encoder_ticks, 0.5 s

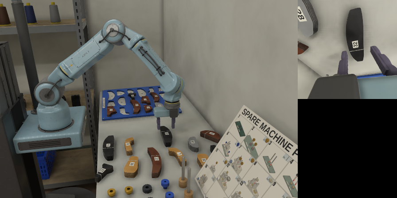R joints 3 47 -26 92 12 55 37, 588 -186 838, -1 0 -100, -100 3 1, 52. Torso joints 468. Base. Camera 351 -1164 1367, 13 92 -37, 99 -15 -3
2080,2587,1749,3100,2186,2670,2465,52,468,0,0,2048

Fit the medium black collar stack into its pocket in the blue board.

2087,2603,1756,3099,2199,2651,2464,52,468,0,0,2048
